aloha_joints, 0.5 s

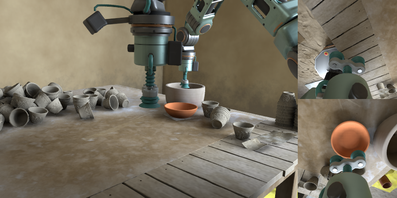R joints 149 29 -62 96 -21 -43 -50, 322 -685 126, 1 -1 -100, 0 -100 1, 40. L joints 146 -2 53 100 40 -49 15, 459 -13 216, 0 0 -100, 0 -100 0, 40. Torso joints 277. Camera 460 443 323, 0 -98 -22, -100 0 2
[2.550, -0.042, 0.922, 1.738, 0.706, -0.860, 0.269, 1.00, 2.601, 0.499, -1.081, 1.680, -0.366, -0.742, -0.877, 1.00, 0.277]

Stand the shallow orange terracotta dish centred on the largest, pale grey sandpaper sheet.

[2.550, -0.041, 0.922, 1.740, 0.705, -0.858, 0.269, 1.00, 2.663, 0.428, -1.121, 1.719, -0.375, -0.799, -0.878, 1.00, 0.277]
